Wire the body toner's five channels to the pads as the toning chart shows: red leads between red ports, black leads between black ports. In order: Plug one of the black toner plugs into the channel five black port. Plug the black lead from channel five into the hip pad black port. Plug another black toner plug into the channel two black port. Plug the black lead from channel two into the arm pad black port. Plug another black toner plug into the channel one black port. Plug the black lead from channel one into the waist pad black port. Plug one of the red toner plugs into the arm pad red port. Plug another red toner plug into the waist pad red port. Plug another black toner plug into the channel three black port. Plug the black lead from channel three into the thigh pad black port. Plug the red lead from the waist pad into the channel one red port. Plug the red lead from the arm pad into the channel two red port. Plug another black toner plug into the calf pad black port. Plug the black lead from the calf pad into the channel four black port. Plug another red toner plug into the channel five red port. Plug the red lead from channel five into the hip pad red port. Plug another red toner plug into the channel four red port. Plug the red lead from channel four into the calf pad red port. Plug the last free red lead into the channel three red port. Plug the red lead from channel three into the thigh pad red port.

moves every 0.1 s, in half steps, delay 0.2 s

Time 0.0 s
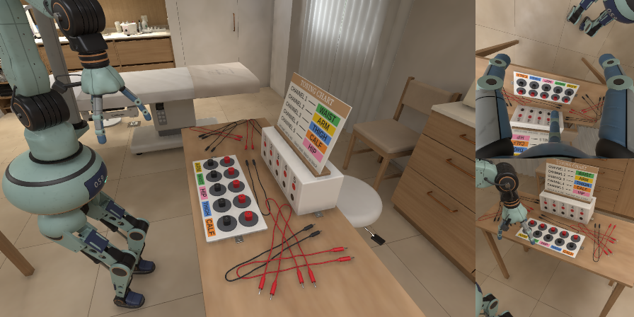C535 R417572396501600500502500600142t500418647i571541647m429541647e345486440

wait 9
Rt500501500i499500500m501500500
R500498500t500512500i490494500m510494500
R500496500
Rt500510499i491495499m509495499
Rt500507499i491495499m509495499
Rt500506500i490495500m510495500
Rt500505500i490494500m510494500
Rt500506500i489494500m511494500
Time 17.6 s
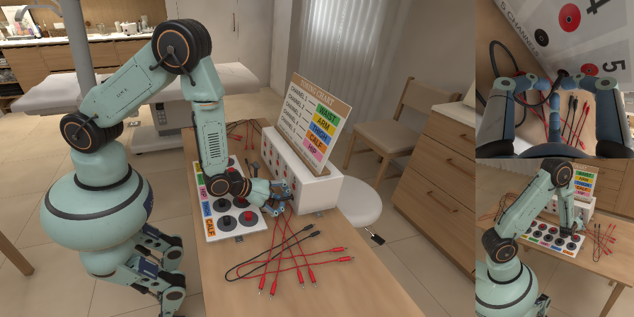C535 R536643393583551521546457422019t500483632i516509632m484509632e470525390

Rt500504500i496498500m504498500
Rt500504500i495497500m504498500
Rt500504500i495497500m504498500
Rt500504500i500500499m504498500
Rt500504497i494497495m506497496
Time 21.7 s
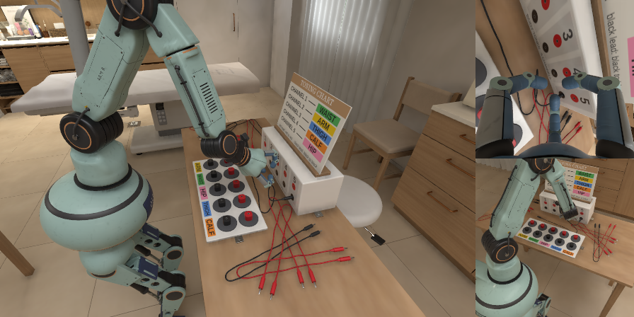C535 R523625413551574544583470453026t500479633i518510633m481511633e449503399

R478500565481470523500
R478502565481470521500
R477502567479470519500
R475504571477472519500
R473506571475472519500
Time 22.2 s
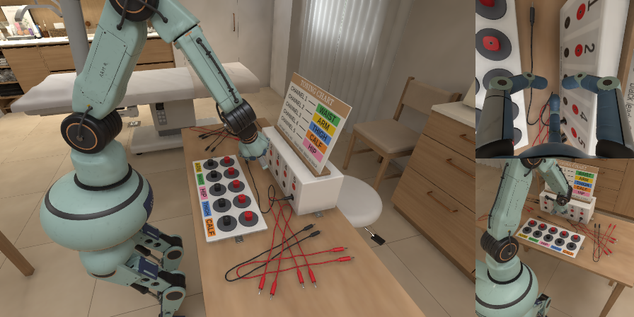C535 R516625432521590539597483484026t500479633i518510633m481511633e448502408

R471510573471472519500
R473524579465474517500
R477540581461476515500
R487550570466480511500
R500548550474488507500
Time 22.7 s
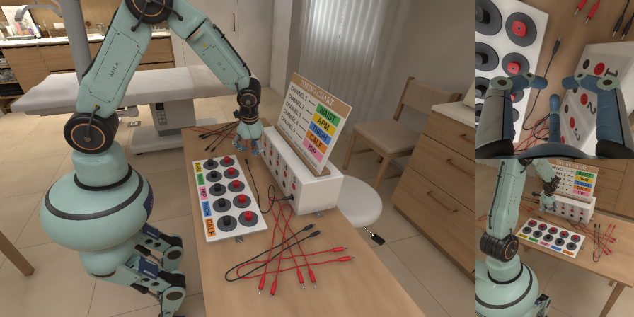C535 R509631453499599513599500512026t500479633i518510633m481511633e452507423

R503534530486494503500
R501520516494498500500
hold
hold
R500500500500500500500
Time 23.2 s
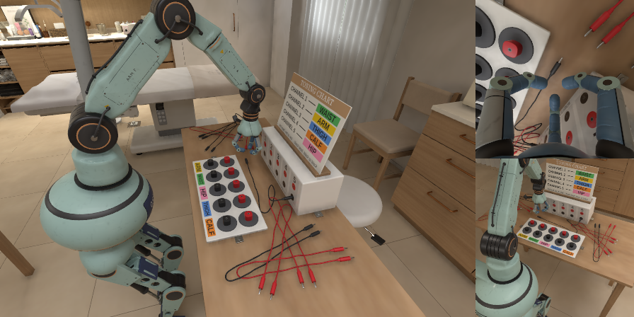C535 R509639460495600499598505517026t500479633i518510633m481511633e457515432

hold
R500502500
R498518502500502500500
R498534506
R498540506500504500500
R498538504500504500500
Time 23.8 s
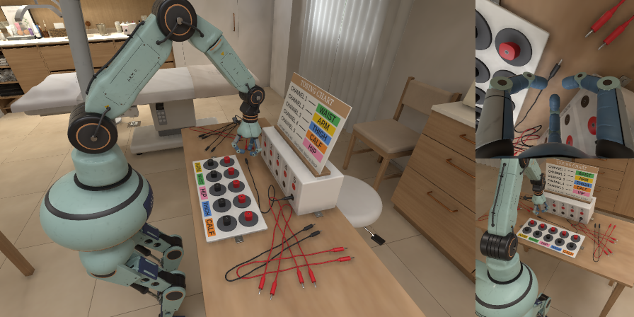C535 R508643461495600499599505516026t500479633i518510633m481511633e459517434

R498538502
R500534502500502500500
R500528502
R500520500
hold
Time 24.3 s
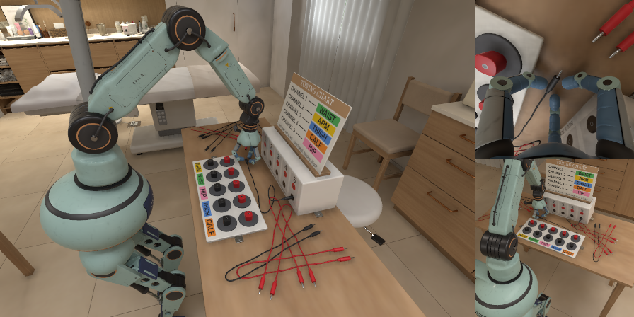C535 R508653462495600499599505514026t500479633i518510633m481511633e463523436

Rt500506500i495497500m504498500
hold
Ri495497500m504497500
R502506500t500504500i495497500m504497500
Rt500504500i495497500m504497500
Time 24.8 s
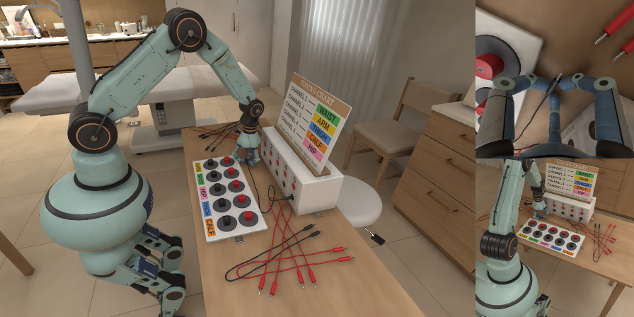C535 R508653461494600499599506514018t500482633i514508633m485509633e463523436

Rt500505500i495497500m505498500
Rt500500499i495497499m500500499
Ri497498499m499500499
R502506500t500504498i496497496m504497497
Rt500507497i493495493m509495494
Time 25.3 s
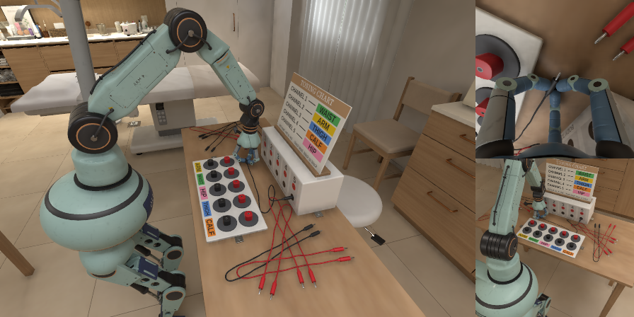C535 R508653462494600499599506514011t500484632i508505633m488507632e463523436

R500502500t500510496i491493492m511493493
R500492500i491493492
R500480500t500508496
R500470500
R500468500
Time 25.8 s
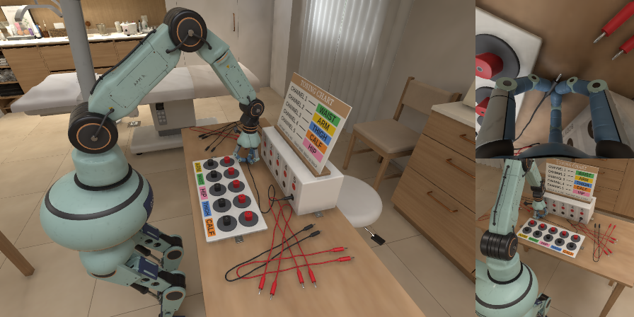C535 R508651462495600499599505514006t500486632i506506632m493507631e462522436

R500478500
hold
hold
hold
R485478517498510488500
R477462535499522474500
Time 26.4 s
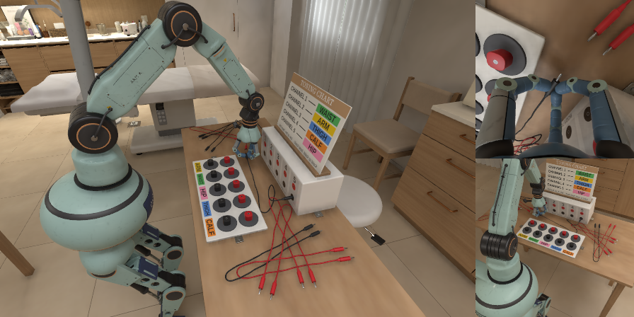C535 R508647462495600499599505514006t500486632i506506632m493507631e460519435

R488472542499528470500
R509496538499532474500
R529512525501528478500
R540518511503522484500
R530520503502514490500
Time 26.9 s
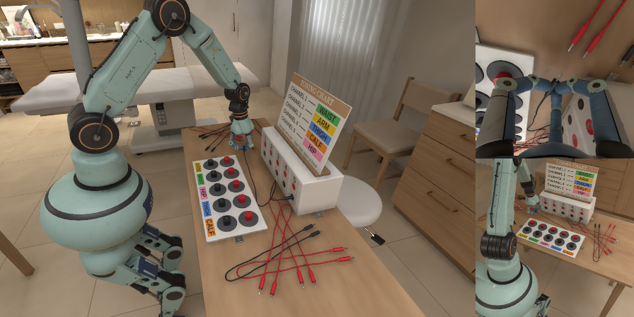C535 R508642470516599497598484491006t500486632i506506632m493507631e453514439

R518524499500508494500
R508528498
R502532498
R500524498
R498516500m506493494
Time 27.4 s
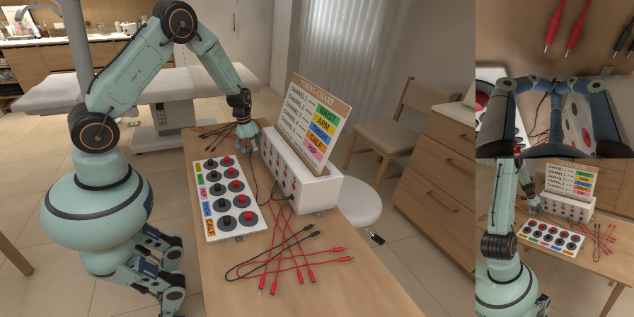C535 R514650471522597495596477482006t500486632i506506632m493507631e457520442

Rt500504497i497495495m502496496
Rt500498500i506500499m494500500
Rt500494501i512504501m489503502
Rt500494501i512504501m488504502
Rt500495501i509504502m491504502
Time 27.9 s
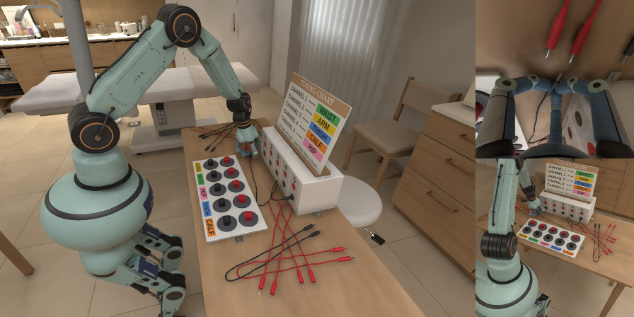C535 R514652471522597495596477482010t500484632i509507631m491507630e458521442

Ri504502501m496502501
Rt500499500i501501500m499500500
hold
Rt500501500m501500500
hold
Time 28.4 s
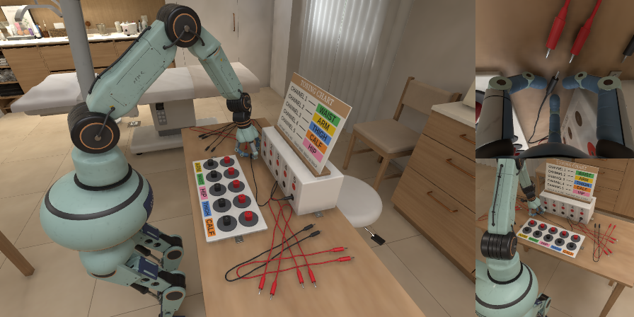C535 R514652471522597496596477482028t500478633i519511633m481511633e458521442

hold
R500486500
R500472500
R500462500
R498458498502498502500
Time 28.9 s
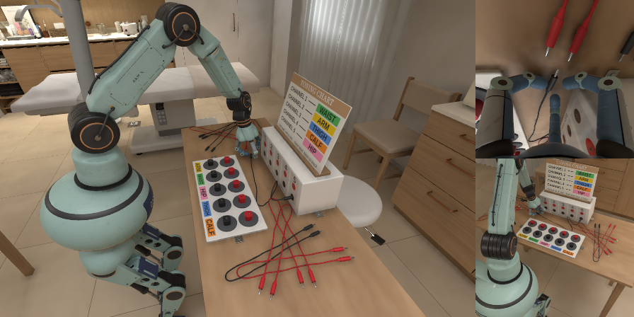C535 R514647471522597496596477482027t500479633i519511632m482511633e457519441

R482462497510486506500
R468472497516474511500i499500500
R476482489518472511500t500502498i497498498m503498498
R493490482518474507500t500503500i497498500m502498500
R499496478516474505500t500503499i497498498m504498498
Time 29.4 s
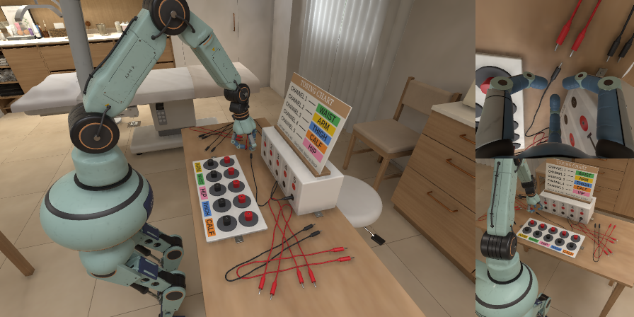C535 R509640470517598508599484495025t500479632i518511632m482511632e452511435

R501498478516476505500t500505497i494496496m507496496
R501502480516476503500t500501500i499499500m502499500
R505506480516478501500t500502499i496498499m504498499
R519510483516484499500t500498502i503502503m496502503
R530510487514488497500
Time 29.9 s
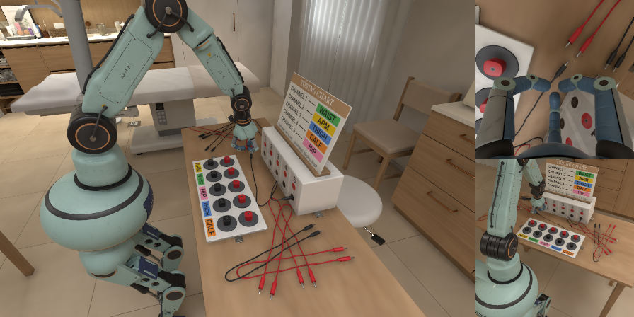C535 R509640464510596528598485516014t500484631i513507630m488507630e454510427

R526508491510492496500
R516504495506496498500
hold
R502500500
hold
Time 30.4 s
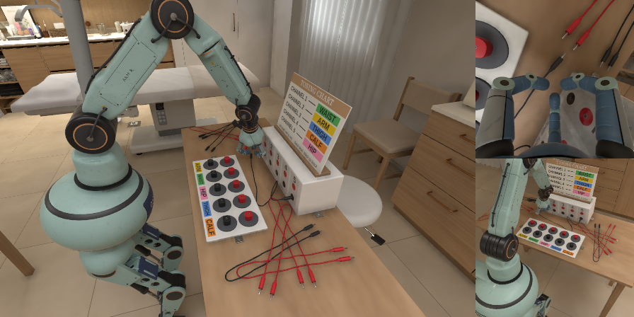C535 R514641463510593534596482520020t500482632i516509632m484509633e458513424

hold
R495514516500496500500
R493528532500490500500
R493532534500486500500
R495530526500488500500
R497530516500492500500
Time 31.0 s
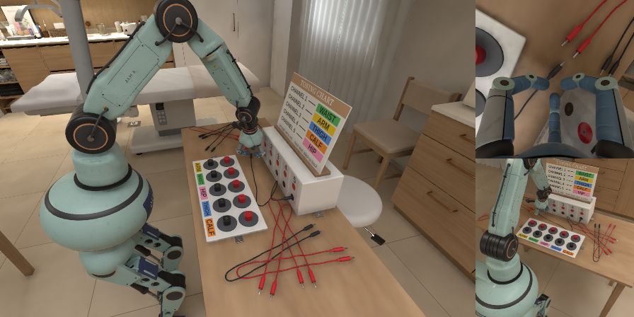C535 R513646468508593535595482526020t500482632i516509632m484509633e461517428

R498528510500494500500
R498522506
R498516502
R500510500
hold
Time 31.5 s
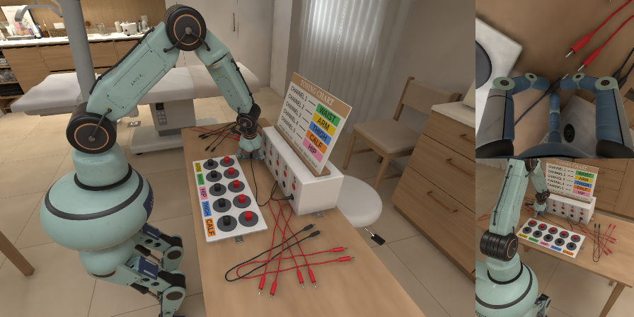C535 R513652471507593535594482530021t500482632i516509631m484509632e464521430

R500506500i500500502
hold
Ri500500503
R498504500t500499501
R496502500
Ri500500503
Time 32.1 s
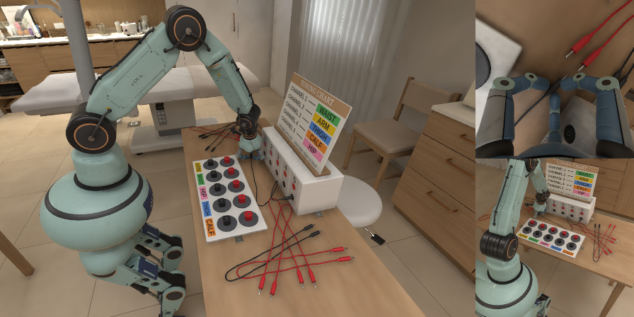C535 R513652471507593535594482530021t500482632i516509631m484509632e464521430

R500508500i500501503
Rt500505500i496498502m504498500
Ri496498501
Rt500505500m504497500
Rt500505500i496498501m504497500
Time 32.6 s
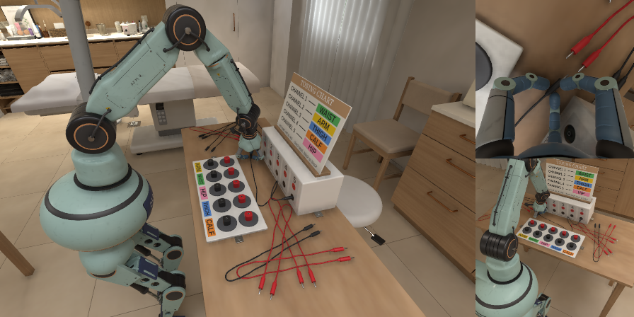C535 R512652471507593535594482530016t500485633i515508632m486508633e464521430

Rt500505500m500500499
Rt500500499
Rt500501498i498500500m503498498
Rt500503497i495498498m507496497
R498506498t500505497i494497497m508495496
R498496494
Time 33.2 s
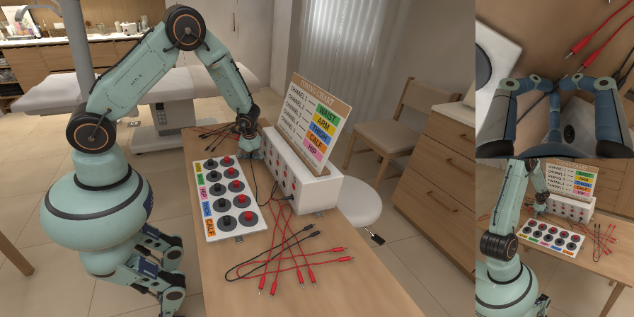C535 R512652471507593535594482530013t500488633i515508631m488508633e464521430

R498482488m506494495
R499466484i501500502m505494496
R499458480t500504498i503502503m503494497
R499452478
R499452478t500504497i502501502
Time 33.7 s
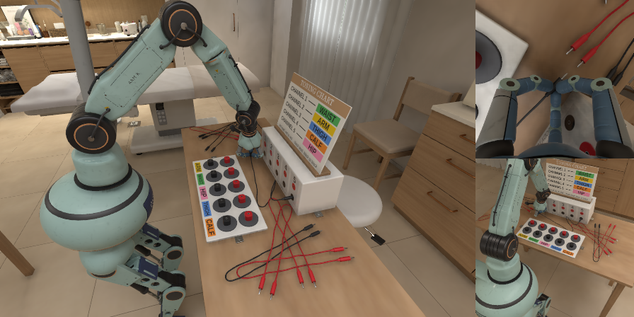C535 R512645467507593535594482530009t500488633i511506630m489508633e461516427

R499470486
hold
hold
hold
hold
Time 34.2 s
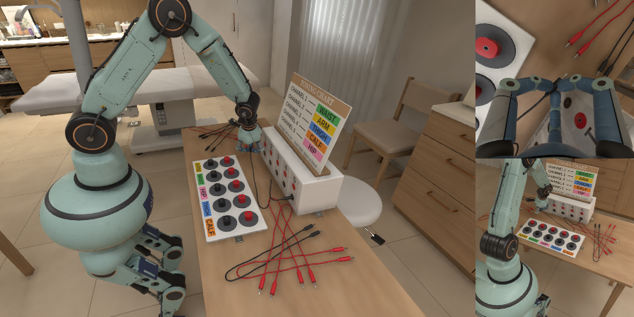C535 R512639464507593535594482530010t500488633i512507631m489508633e457512425

hold
R498500502
hold
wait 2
R485460471488494500500t500506495i498498499m505492494
R468422445474488499500t500507495i497498498m507491493
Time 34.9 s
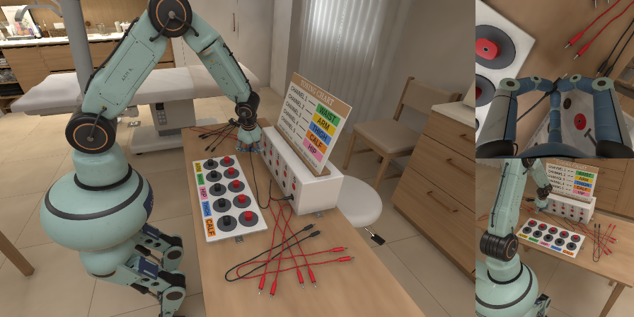C535 R511639464506594534593483531010t500488633i512507631m489507633e457512425

R457420428464486499500i496497498
R453440424458484498500t500508494i496497498m508490492
R453464420450486500500t500509493m509489490
R449482414444486498500t500510493m510488490
R447494412442486496500
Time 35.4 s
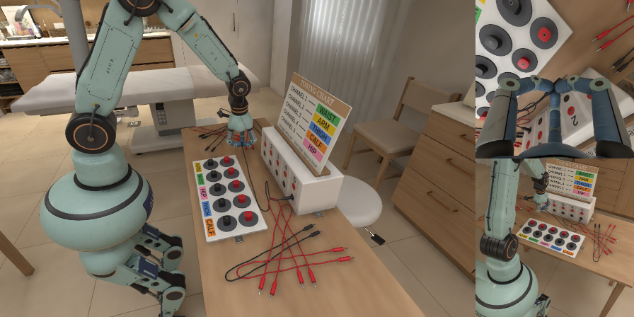C535 R498623443505600498588496547006t500488633i508504629m489507633e440498420

R447502410440484496500i500500501
R447520410438484496500t500509493
R449538416442486494500
R458548434456488496500i501501502
R468550453470490499500
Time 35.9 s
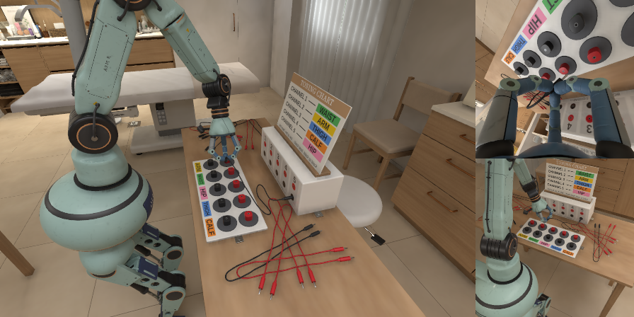C535 R485626420512587453582518554006t500489633i508504628m489507633e438498424

R479538471482494499500
R489522486492498500500i502501502m509487489
R494508494496500500500t500507494i505503504m507491492
hold
hold
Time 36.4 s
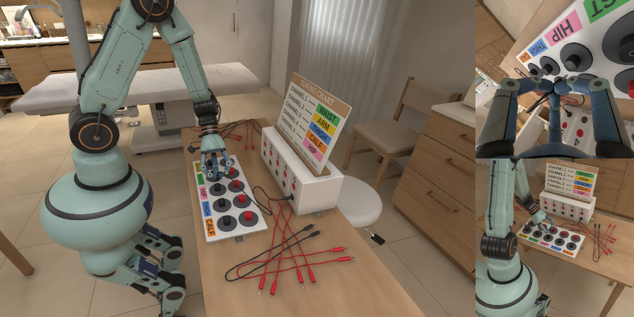C535 R480634412515579440579526555007t500489633i509504629m489506633e445504430

hold
hold
R496510504
R492520506
R496518502
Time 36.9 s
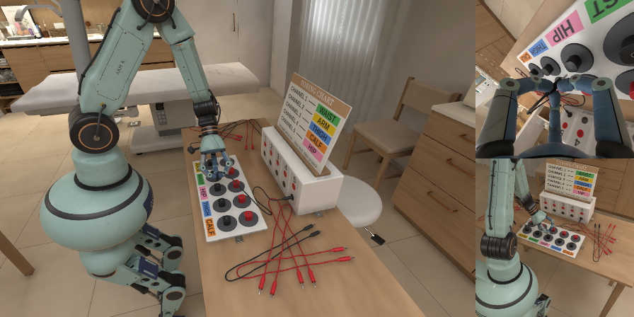C535 R480635412515579440580526555009t500488633i512506631m489507633e445505431

R504512496
R508510494
R506508496
R502506498
R500506502502500502500i499499500m509490491
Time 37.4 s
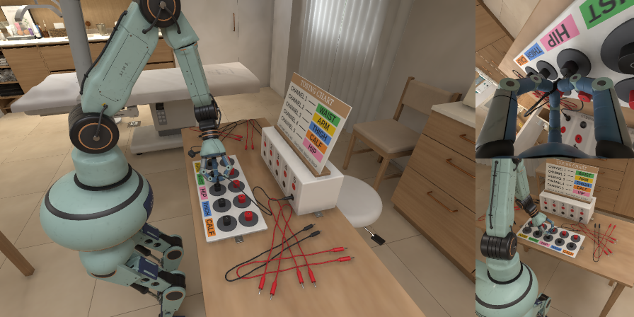C535 R481639412515579440580526555010t500488633i512506631m489506633e448507432

R498504504504498504500t500509493i497499500
R498502506508494504500i499500501
R496502510510494506500i498499500
R496502512510494506500t499510492i498499499m510490490
R498506512510494506500t500510493i492497493m510491491
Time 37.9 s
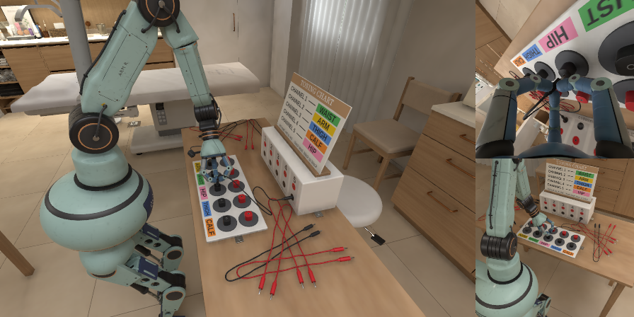C535 R480639413514583445576526559009t500488633i511505631m489506632e447506431

R496508512510496506500
R496508510i495498496
R498508508502498502500
R500506504i500500501
R500504498i502501502m510490491
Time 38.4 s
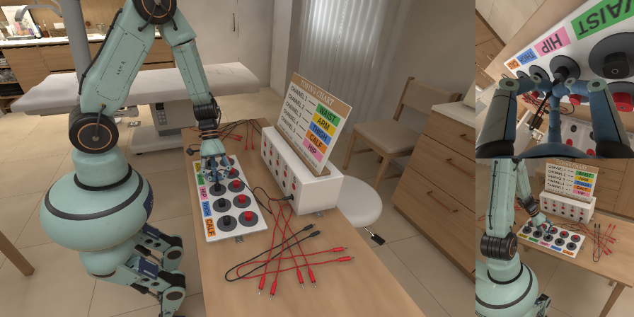C535 R479640416513585450574526562004t500488632i504503626m489506632e446505430

R500504498
Ri500499500
hold
hold
R500506500t500515488i493496494m517486484
R500508500t500514490m516488486
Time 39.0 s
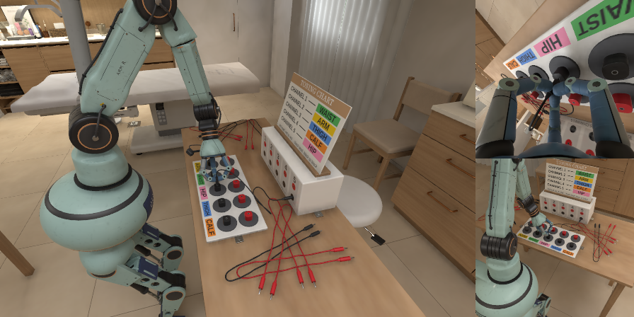C535 R479640415513586450574526563005t500488632i505503627m489506632e447505430

Rt500505497i498499499m506495496
Rt500499500i502501501m499501500
R500506502t500497500i504502502m497502500
Rt500496500i505503502m497502500
hold
